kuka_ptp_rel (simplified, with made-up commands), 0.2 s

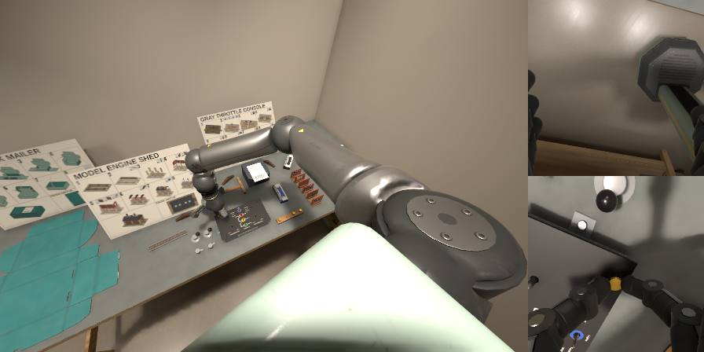R joints 78 20 -102 81 -73 -9 131, 539 -97 59, 1 -2 -100, 94 35 0, 8, tips 0 -14 145, 23 88 141, 0 12 147, -23 90 139. L joints 12 145 -26 128 -48 37 -146, 317 484 384, 0 0 -100, 0 -100 0, 126, tips 0 76 145, 23 -74 147, 0 -74 147, -23 -74 147. Torso joints 867. Base. Head -34 49. Camera 119 -43 741, 54 -37 -75, -57 -82 0

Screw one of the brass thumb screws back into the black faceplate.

R: PTP_REL {A1 -1.60, A2 0.27, A3 2.87, A4 -0.49, A5 -1.82, A6 -1.41, A7 21.73}
R: GRIP(0.0)
R: SET_thumb({thumb_x 0.0, thumb_y -1.8, thumb_z 0.3})
R: SET_index({index_x 0.0, index_y -1.7, index_z 1.2})
R: SET_ring({ring_x 0.0, ring_y 1.6, ring_z -1.5})
L: PTP_REL {A1 0.03, A2 0.11, A3 0.10, A4 -0.08, A5 -0.06, A6 0.21, A7 -0.03}
SET_torso({t1 -1.2})
